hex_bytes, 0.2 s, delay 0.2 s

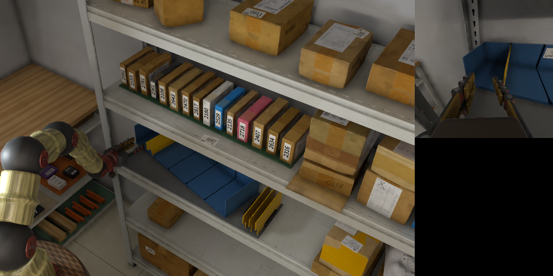R -313 1401 1519, 43 32 84, 89 -1 -46, 42. Base. Camera 1483, 0 67 75, 100 0 0

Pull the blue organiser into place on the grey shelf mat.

8037938809357E4781AE8800800800
